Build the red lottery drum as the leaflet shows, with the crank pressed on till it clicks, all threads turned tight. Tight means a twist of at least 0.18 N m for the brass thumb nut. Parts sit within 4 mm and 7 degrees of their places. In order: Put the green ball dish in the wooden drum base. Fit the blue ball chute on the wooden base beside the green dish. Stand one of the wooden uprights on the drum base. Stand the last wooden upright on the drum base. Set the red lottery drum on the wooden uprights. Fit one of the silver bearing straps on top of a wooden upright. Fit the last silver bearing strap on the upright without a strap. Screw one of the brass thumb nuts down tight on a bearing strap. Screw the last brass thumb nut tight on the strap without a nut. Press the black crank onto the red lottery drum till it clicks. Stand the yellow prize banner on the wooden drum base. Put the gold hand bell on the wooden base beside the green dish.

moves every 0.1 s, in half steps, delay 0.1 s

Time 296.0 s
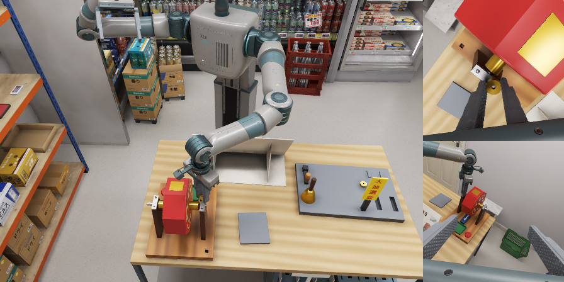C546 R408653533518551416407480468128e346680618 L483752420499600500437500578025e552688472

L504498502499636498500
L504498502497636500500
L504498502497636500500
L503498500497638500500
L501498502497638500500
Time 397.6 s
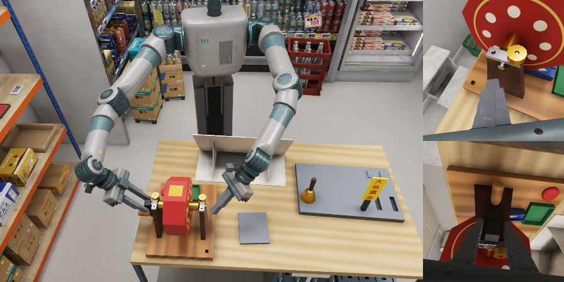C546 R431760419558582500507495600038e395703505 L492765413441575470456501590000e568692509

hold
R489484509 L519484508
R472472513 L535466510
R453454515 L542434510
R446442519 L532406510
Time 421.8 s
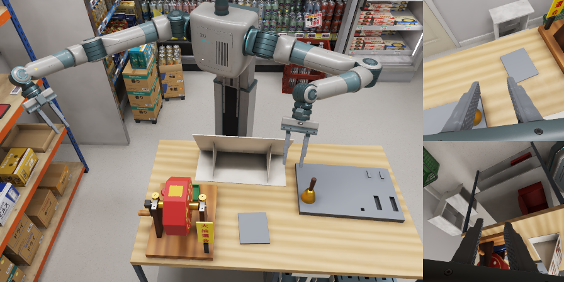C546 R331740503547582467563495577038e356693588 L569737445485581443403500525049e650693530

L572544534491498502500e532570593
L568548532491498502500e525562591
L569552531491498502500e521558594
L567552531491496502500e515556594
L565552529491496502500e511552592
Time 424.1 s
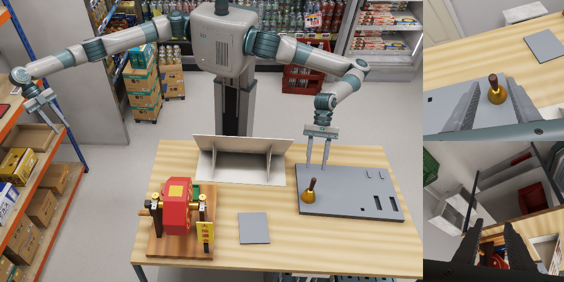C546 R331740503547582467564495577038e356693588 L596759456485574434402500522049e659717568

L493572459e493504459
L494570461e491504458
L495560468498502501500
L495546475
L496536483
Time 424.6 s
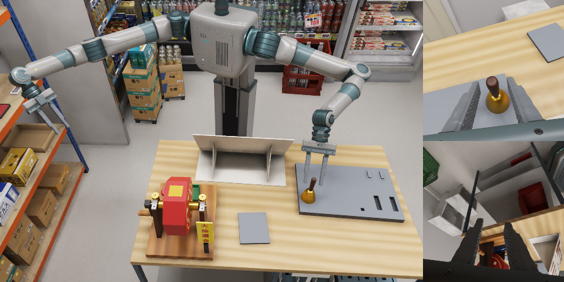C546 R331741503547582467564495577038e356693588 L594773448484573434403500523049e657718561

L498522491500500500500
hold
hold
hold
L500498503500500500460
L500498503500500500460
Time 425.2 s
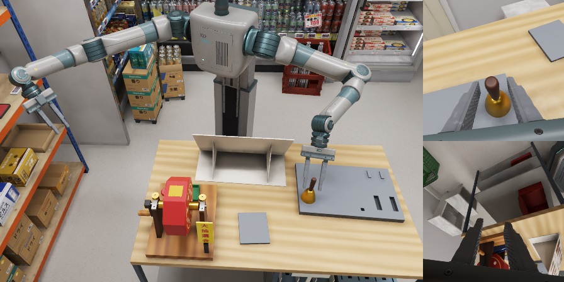C546 R331740503547582467564495577038e356693588 L594777446484573434403500523049e657718558

L500498503500500500460
hold
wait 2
L500474503
L500450503
L498418501e503484495
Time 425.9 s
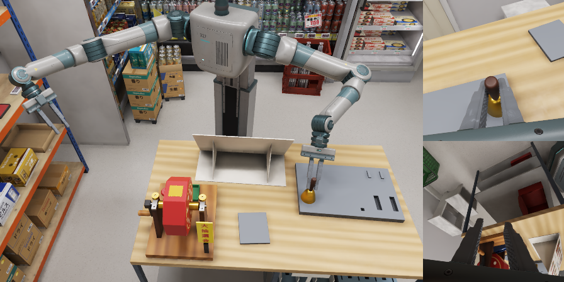C546 R331740503547582467564495577038e356693588 L594776446484573434403500523019e657717558

L497398503e502480490
L488388505500498500500e499480480
L477386506502498499500e498474466
L459392507504496499500e493464444
L442400509507496499500e487452425
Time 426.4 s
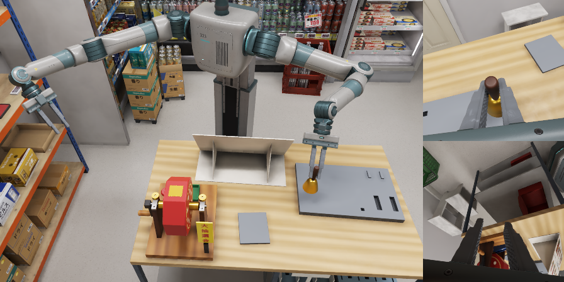C546 R331740503547582467564495577038e356693588 L592754447485574435403500522019e657712554

L419412512512492498500e477432397
L399422516513490497500
L383438518513490497500
L373452519514488499500
L369466520514488499500
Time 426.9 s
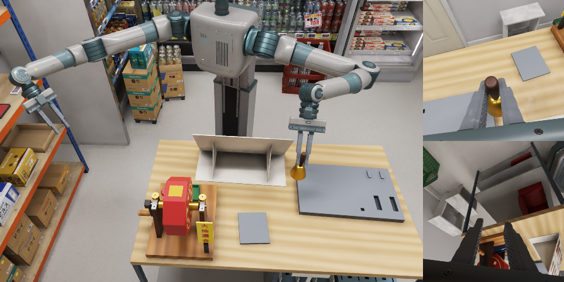C546 R331740503547582467564495577038e356692588 L575739449490579440401500517019e652699535

L366472520514488499500
L366478520513490497500e387376372
L365484518512490498500e375384383
L365490515510490500500e364396394
L365494515506492501500e357414405
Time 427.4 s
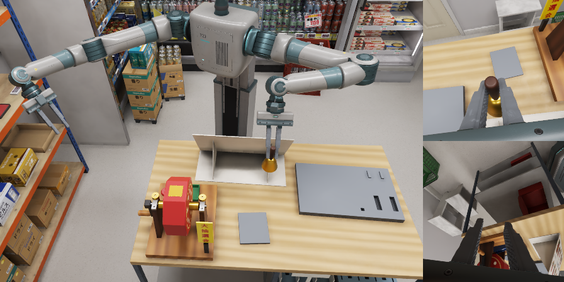C546 R331740503547582467564495577038e356693589 L543733452496586449400500507019e626668503

L365498515506492501500e352430415
L364502514503492500500e348444423
L364508514501490502500e340454432
L364512511498490501500e338464442
L365514510497488500500e332476449
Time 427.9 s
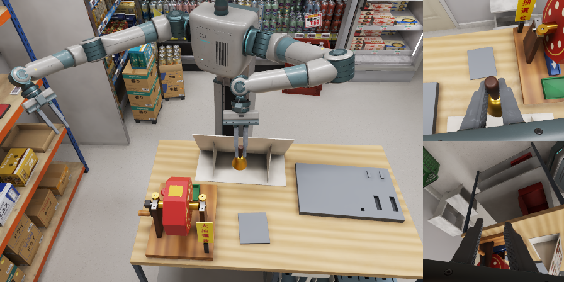C546 R331741503547582467564495577038e356693589 L517734454500587451400501501019e600657489

L367520508494486499500e331488458
L371524507493482498500e326498467
L370528506492480499500e323508477
L374532505489478499500e319518488
L374538505486476499500e320528498
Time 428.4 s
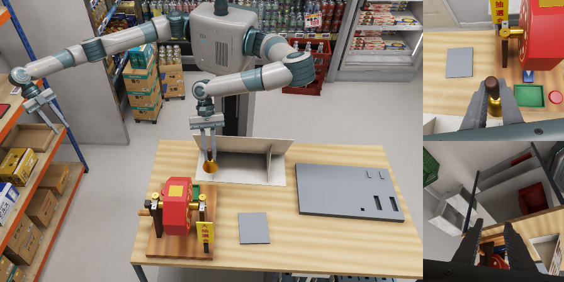C546 R330741503547582467564495577038e356693589 L488739455507585448401502489019e563653480

L379542504485474497500e319538509
L379544504485474497500e322550520
L380544503483472498500e326556531
L385548502483474498500e333564542
L398556501485476497500
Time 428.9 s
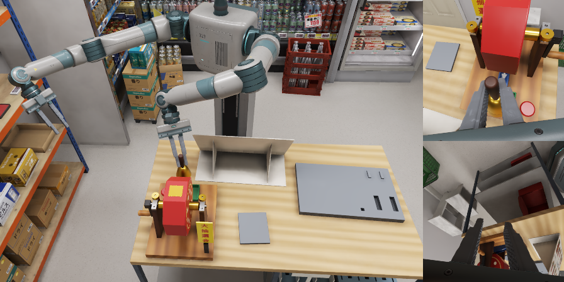C546 R330741503547582467564495577038e356693589 L460748456520579443405502469019e524661483

L418564500487480497500
L443572500490486500500
L466576500493492501500
L486570499
L496556498
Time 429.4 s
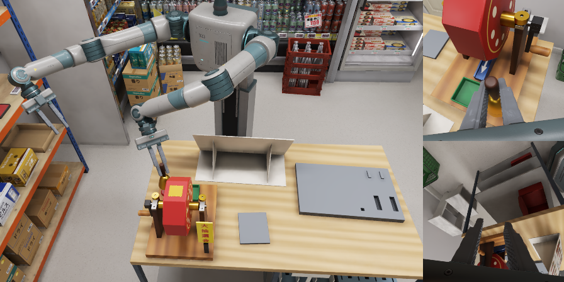C546 R330741503547582467564495577038e356693589 L442765456530574440411500455019e498679492

L502532499
L503514500
hold
hold
hold
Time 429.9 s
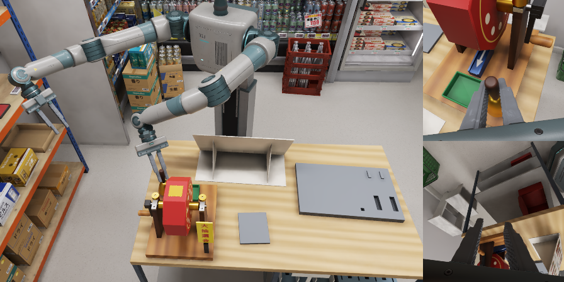C546 R330741503547582467563495577038e356693589 L441771456530574439410500456019e497682492

hold
hold
L506498501
L507498499
hold
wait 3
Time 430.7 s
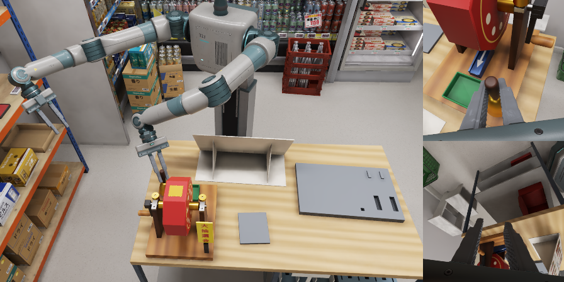C546 R330741503547582467563495577038e356693589 L442771455530574439410500456019e498682491

L503498503
L502500506499498498500
L502502506
L501506504
L501508502
L501508502
L503508500
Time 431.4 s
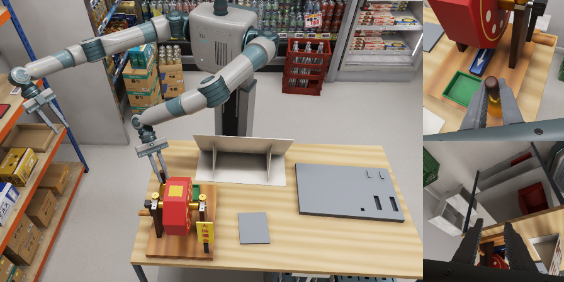C546 R330741503547582467563495577038e356693589 L442773456531573439411501455019e496684492

L504508502
L504508502
L504508502
L504508502
L504508502
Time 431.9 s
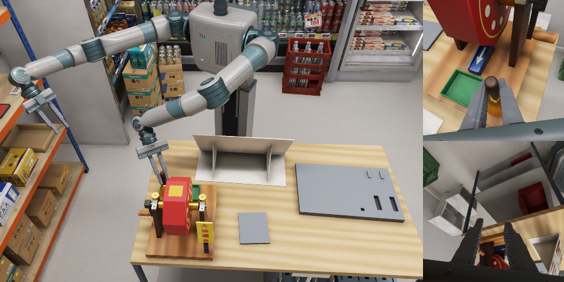C546 R330741503547582467563495577038e356693589 L442775456531573439411501455019e496685492

hold
L501502502
hold
hold
hold
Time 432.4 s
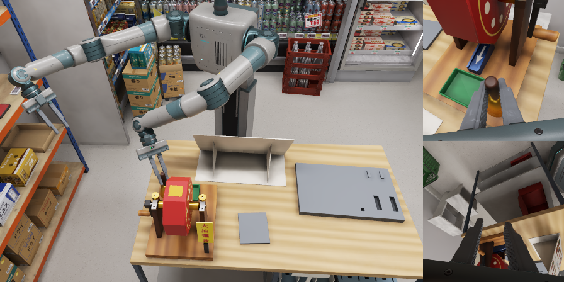C546 R330740503547582467563495577038e356693589 L442776456531573439411501455019e496686492

L503500500500500500514
hold
hold
L504498502
hold
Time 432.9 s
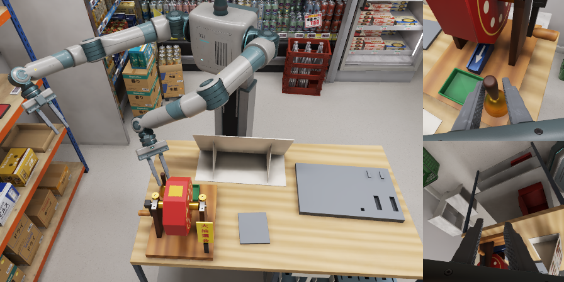C546 R330741503547582467563494577038e356693589 L441777456532573439411501455033e496686493

hold
hold
L499482508
L494464518
L487438531
L485420541
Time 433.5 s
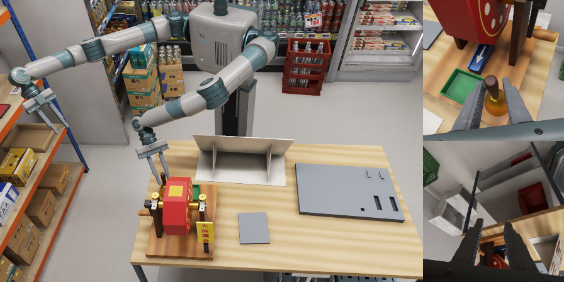C546 R330741503547582467563495577038e356693589 L441774457532573439411501455033e496685493

L481404546
L481396549
L481390546e483432524
L482390541
L485398535500500500500
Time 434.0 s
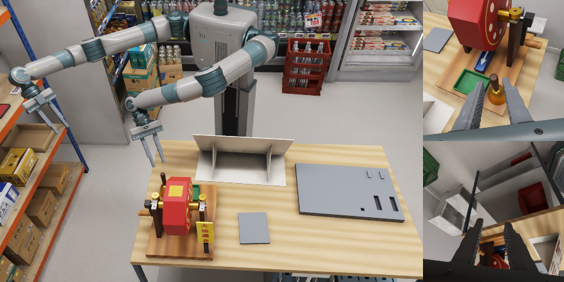C546 R330741503547582467563495577038e356693589 L437755466531573439411500455033e494672495

L489412530
L495430522
L497448515
L499468508
hold
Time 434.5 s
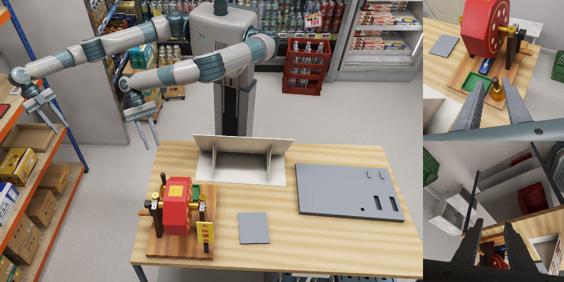C546 R330741503547582467563495577038e356693589 L434737472531573439411500455033e493661499

hold
hold
hold
hold
L504498502
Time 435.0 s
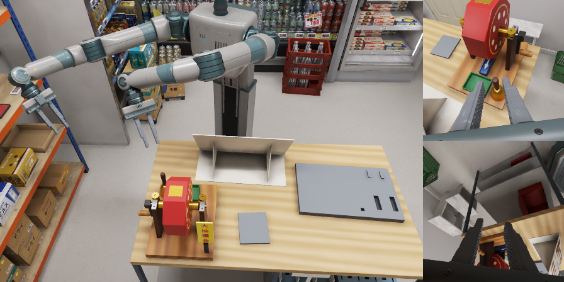C546 R330741503547582467563495577038e356693589 L433735473531573439411501455033e493660500

hold
hold
hold
hold
hold
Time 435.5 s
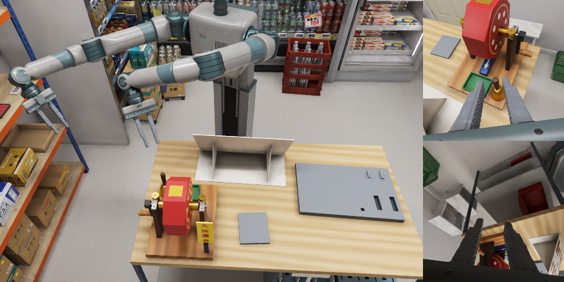C546 R330741503547582467563495577038e356693589 L433735473531573439411501455033e493660500

done
